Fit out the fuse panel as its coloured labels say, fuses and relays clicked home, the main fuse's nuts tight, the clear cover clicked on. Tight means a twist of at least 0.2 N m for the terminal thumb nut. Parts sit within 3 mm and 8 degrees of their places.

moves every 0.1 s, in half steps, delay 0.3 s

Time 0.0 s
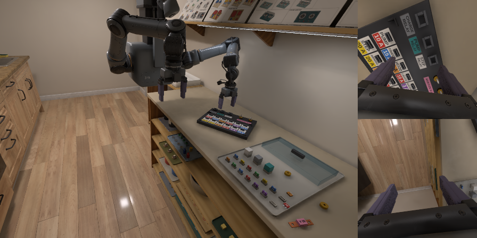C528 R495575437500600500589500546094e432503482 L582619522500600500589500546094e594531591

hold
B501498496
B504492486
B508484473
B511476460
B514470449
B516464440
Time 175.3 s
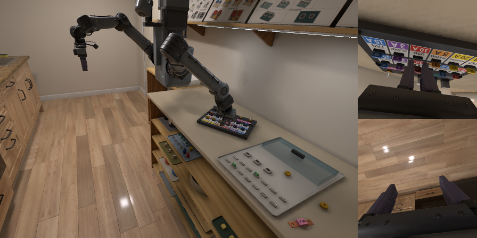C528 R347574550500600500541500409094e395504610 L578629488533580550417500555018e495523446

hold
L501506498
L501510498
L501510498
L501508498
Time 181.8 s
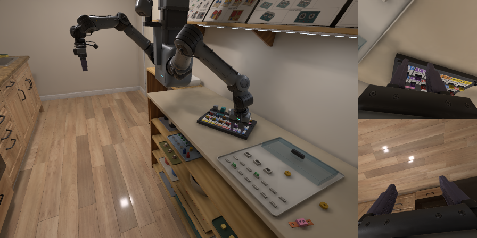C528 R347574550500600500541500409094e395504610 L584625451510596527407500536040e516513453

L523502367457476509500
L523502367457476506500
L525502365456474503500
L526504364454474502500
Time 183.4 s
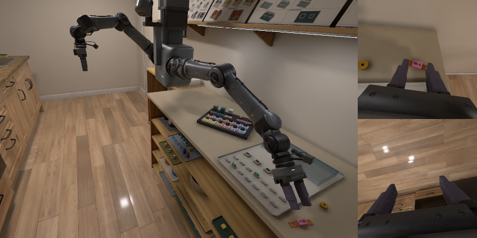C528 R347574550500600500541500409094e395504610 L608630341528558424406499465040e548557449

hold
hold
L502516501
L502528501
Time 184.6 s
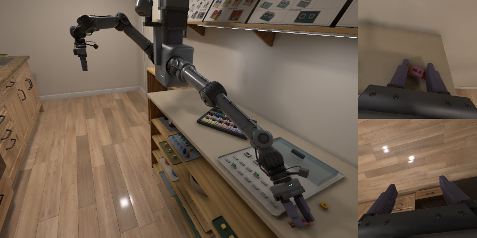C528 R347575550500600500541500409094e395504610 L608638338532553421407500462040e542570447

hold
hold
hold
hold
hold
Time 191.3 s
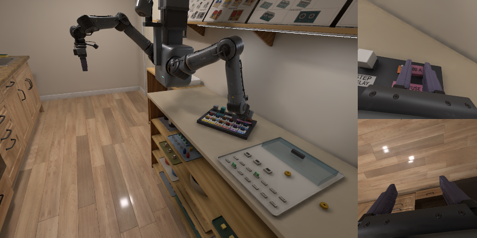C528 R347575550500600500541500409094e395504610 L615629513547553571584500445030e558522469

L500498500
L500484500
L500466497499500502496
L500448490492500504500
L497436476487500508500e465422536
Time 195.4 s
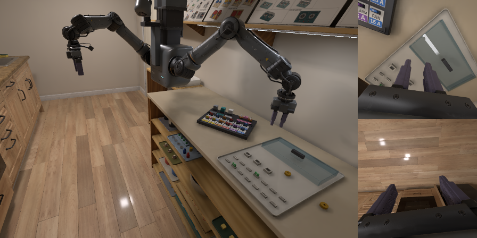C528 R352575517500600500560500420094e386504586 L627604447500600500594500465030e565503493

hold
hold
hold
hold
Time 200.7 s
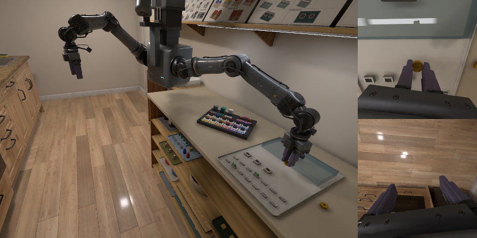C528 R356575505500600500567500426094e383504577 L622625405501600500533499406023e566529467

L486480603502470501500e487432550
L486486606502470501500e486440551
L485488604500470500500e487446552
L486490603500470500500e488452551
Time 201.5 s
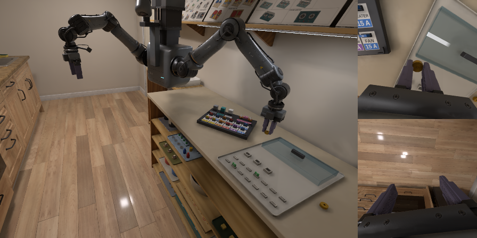C528 R356574505500600500567500426094e384504577 L616617451501600500572499430023e560500490

L486498606500470500500e460486477
L487498604500470500500e472494478
L487502604502470501500e485498487
L485506604502470501500e494508481
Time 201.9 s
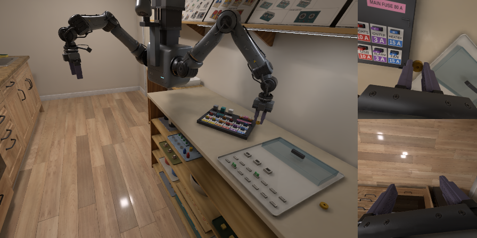C528 R356575506500600500567500426094e384504577 L613616474501600500586499449023e554494492

L486508603500470500500e502518470
L488510597500470500500e512530462
L490512586500472500500e521538463
L492516566500474500500e526530481
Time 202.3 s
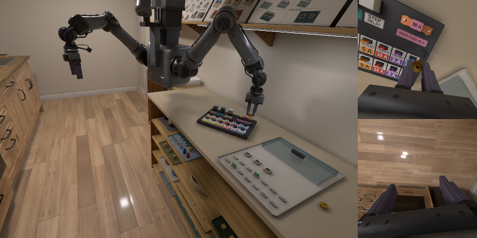C528 R356575505500600500567500426094e383504577 L610617497500600500595500470023e552495488

L493518544502476501500e526516501
L497520522502486501500e521510505
L499518504e513510502
L500510500e506506499
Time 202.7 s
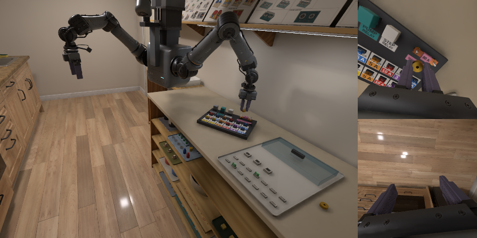C528 R356574505500600500567500426094e384504577 L608620514500600500600500491023e557501484

Le502502501
hold
L500500500
hold
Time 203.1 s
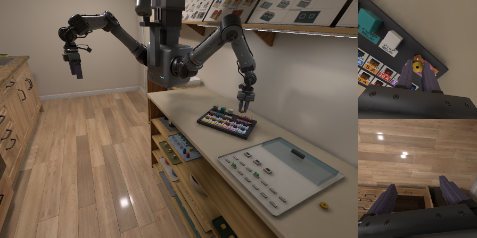C528 R356575505500600500567500426094e383504577 L607623515500600500600500495023e559502484

L500504500
L500510500498500499500
L502512501
L502512501
L500510500
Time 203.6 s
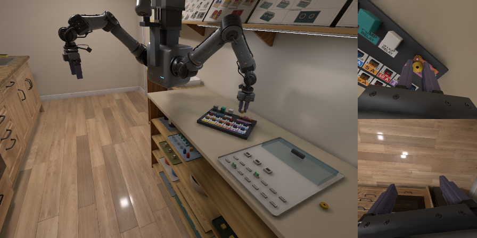C528 R356575505500600500567500426094e384504577 L607624515500600500600500495023e560503484

L500510500
L500512500
L500512500
L500510500
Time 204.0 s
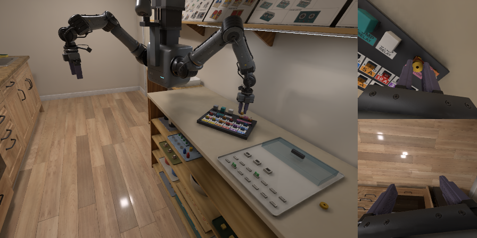C528 R356574505500600500567500426094e384504577 L607626516500600500600500495023e561504484

L500510500
L500508500
L500504500
hold
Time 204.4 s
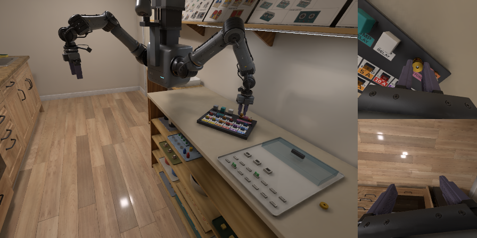C528 R356575505500600500567500426094e383504577 L607629516501600500600499495023e563506484

hold
L500504500500546500500
L500504500500592500500e503510492
L500502500500608500500e503504500
L500502500500610500500e503502500
L500502500502610501500e501504498
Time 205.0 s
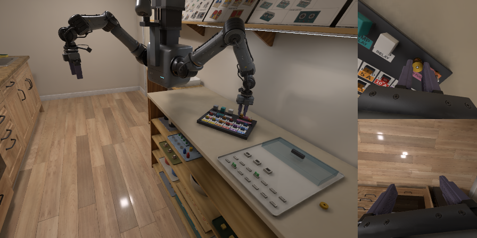C528 R356575505500600500567500426094e383504577 L608629516500600500596500471023e563507483

L500502500502610501500e501504498
L500502500500610500500e501506496
L500502500500610500500e502506494
L500502500500610500500e502506494
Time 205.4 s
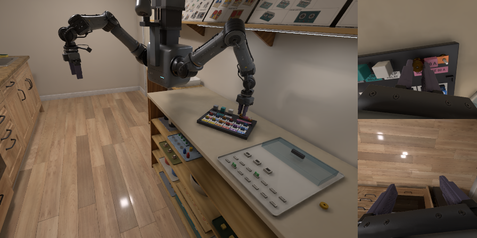C528 R356575505500600500567500426094e384504577 L607629516500600500544500410023e563507483

L500502500500610500500e502506494
L500502500500608500500e500508493
L500502500500608500500e500508493
L500502500500610500500e500508493
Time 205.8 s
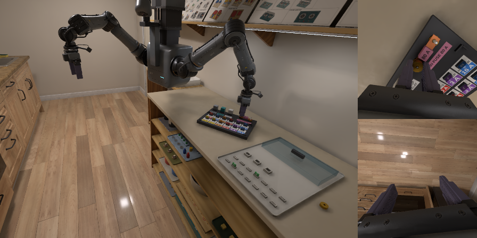C528 R356574505500600500567500426094e383504577 L607629516500600500463500407023e563508481

L500502500500610500500e502506494
L500502500500608500500e501506496
L500502500500608500500e501506496
L500502500500610500500e501504496
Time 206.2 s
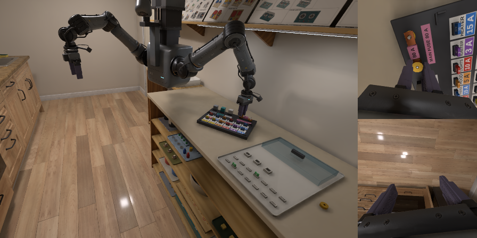C528 R356575505500600500567500426094e384504577 L608629516500600500406500465023e563509480

L500502500500610500500e501502498
L500502500500608500500e500502500
L500502500500600500510e500500500
L500502500500564500500
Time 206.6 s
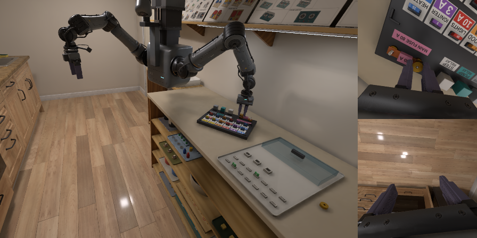C528 R356574505500600500567500426094e384504577 L608629516500600500411500546023e563510479

hold
hold
L500502500500500500500
hold
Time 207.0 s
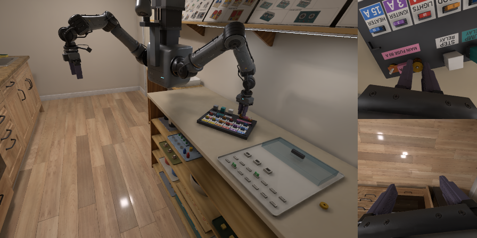C528 R356574505500600500567500426094e384504577 L608629516500600500451500587023e563510479

hold
L500502500
L500506500
hold
hold
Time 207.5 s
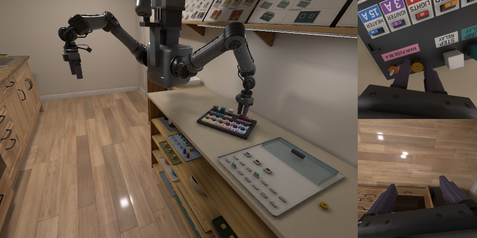C528 R356575505500600500567500426094e384504577 L608630516500600500452500587033e563510479

L499500502
L499496502502492501500
L500494500502454501500
L501496498500416500500e498476523
L500500500500398500500
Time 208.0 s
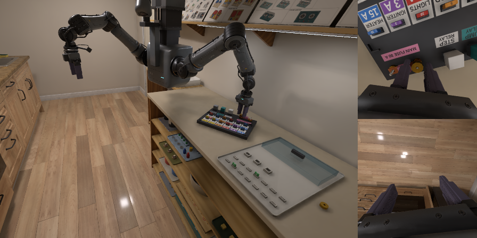C528 R356575505500600500567500426094e384504577 L607630516500600500449500586033e563510479

L500500500500396500500
L500500500500394500500
L500500500500394500500
L500500500501394498500
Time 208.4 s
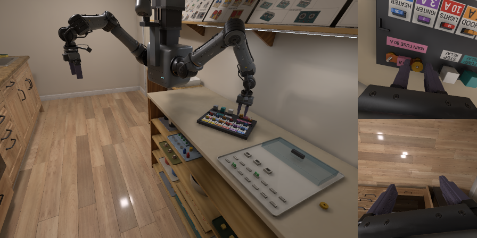C528 R356575505500600500567500426094e384504577 L608629516500600500405500532033e563506484

L500500500501396498500e498496503
L498500499500396500500
L500500500500394500500e501504496
L500500500500394500500
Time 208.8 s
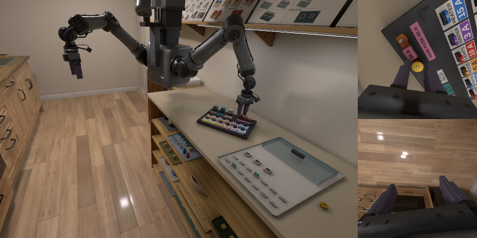C528 R356575505500600500567500426094e384504577 L607629516500600501411500454033e563503488

L500500500500394500500e501502498
L500500500500394500500e501502496
L500500500500394500500e499498502
L501500498500394500500e498500499
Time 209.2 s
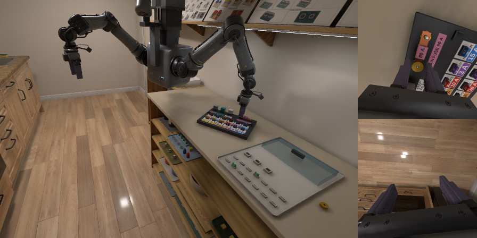C528 R356575505500600500567500426094e384504577 L607629516499600500472500404033e563503489

L500500500500396500500
L500500500500396500500e501502496
L500500500500394500500
L500500500500394500500e500500497
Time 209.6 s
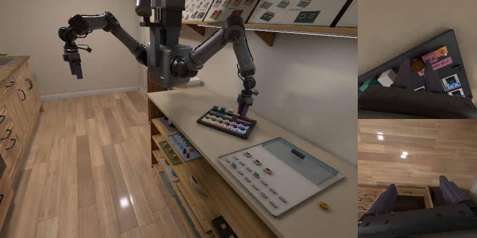C528 R356575505500600500567500426094e384504577 L608629516499600500549500413033e563502490

L500500500500394500500e499502494
L500500500500396500500e498500499
L500500500500394500500e500502497
L500500500500394500500
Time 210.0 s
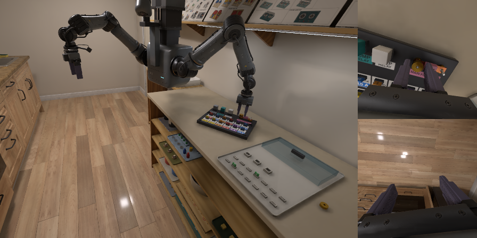C528 R356575505500600500567500426094e384504577 L607629516500600500597500476033e563503489

L500500500500394500500
L500500500500396500500e501486526
L500500500500402500500
L500500500500438500500
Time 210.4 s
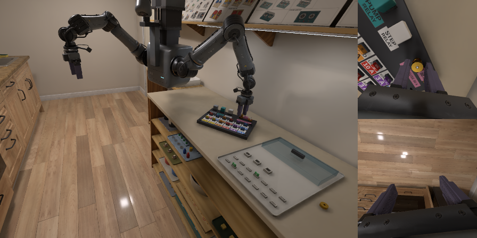C528 R356574505500600500567500426094e384504577 L608629516500600500585500553033e563501491

hold
hold
L500500500500500500467
hold
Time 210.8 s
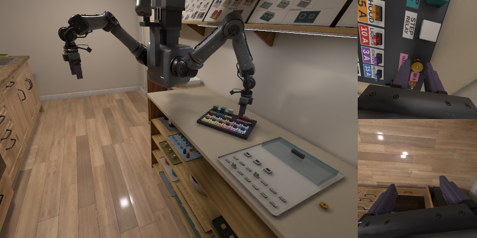C528 R356575505500600500567500426094e383504577 L608629516500600500551500586033e563499495

hold
hold
hold
hold
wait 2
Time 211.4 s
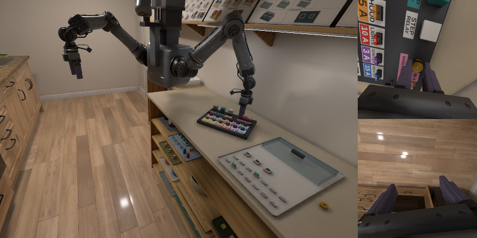C528 R356575505500600500567500426094e384504577 L607629516500600500551500586025e563499495

hold
hold
L502500501
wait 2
L502500501500546500500
L502500501500592500500
L502500501500608500500e500520466
L502500501500608500500
L502500501500608500500
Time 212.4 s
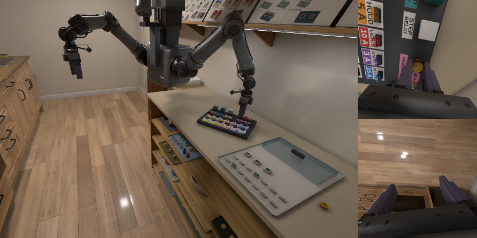C528 R356574505500600500567500426094e384504577 L607629516500600500570500571024e563501492

L502500501500608500500
L502500501501608498500
L502500501501608498500e498508486
L502500501501608498500e498500499
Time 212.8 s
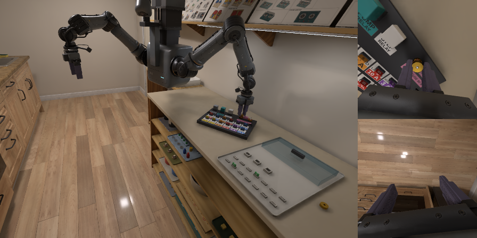C528 R356574505500600500567500426094e384504577 L608629516500600499600500497024e564505486

L502500501500608500500e498500499
L502498501500608500500e500502497
L500498503501608498500e498500496
L500498503501608498500e498500496
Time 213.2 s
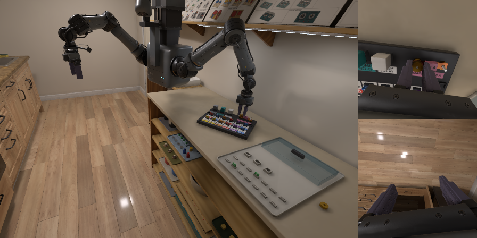C528 R356574505500600500567500426094e384504577 L608629516500600499566500425024e563506484

L500498503500608500500e499502494
L500498503500608500500e499504494
L500498503500608500500e499504494
L500498503500608500500e499504494
